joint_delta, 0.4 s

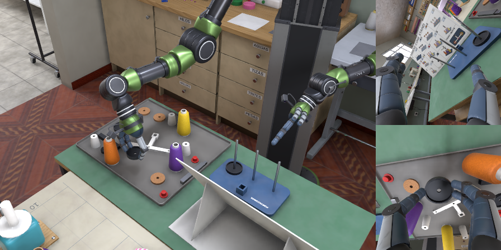R joints 31 31 60 40 -95 85, 598 -446 914, 1 0 -100, -40 -92 0, 49, tips 0 -33 144, 12 32 146, -12 34 146. L joints -48 -34 115 -16 -33 55, 387 19 970, 96 -26 -8, -18 -40 -90, 126, tips 0 75 145, 12 -74 147, -12 -74 147. Torso joints 732. Base. Camera 1405 45 1787, -73 -27 -63, -35 94 0

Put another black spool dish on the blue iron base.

R446425706512432629485t500532489i500474493m500474493 L501500500501500499500i500500500m500500500
